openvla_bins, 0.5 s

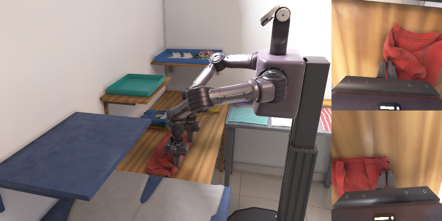R 148 178 1700, 3 92 39, 94 10 -31, 5. L 58 281 1463, 3 92 38, -95 -9 28, 5. Base. Camera 1624, -3 -92 -39

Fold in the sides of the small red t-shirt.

126 129 130 128 128 127 0 126 128 129 128 128 128 16 128 128 128
